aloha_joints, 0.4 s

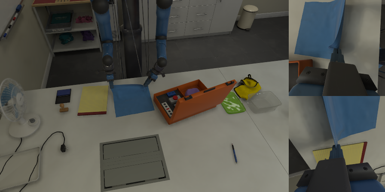R joints 1 -23 129 0 -96 -91, 327 -220 98, 18 0 -98, 98 0 18, 2. L joints -11 -22 117 33 -79 -84, 325 46 72, 14 -57 -81, -98 0 -17, 2. Torso joints 701. Base. Camera 1445 -150 1182, -67 11 -74, 17 99 0
[-0.197, -0.387, 2.036, 0.574, -1.381, -1.460, 0.02, 0.020, -0.403, 2.252, 0.005, -1.670, -1.593, 0.02, 0.701, 0.000, 0.000, 0.000]

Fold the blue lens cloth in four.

[-0.198, -0.285, 2.012, 0.532, -1.518, -1.371, 0.00, 0.011, -0.274, 2.185, 0.001, -1.808, -1.585, 0.02, 0.701, 0.000, 0.000, 0.000]
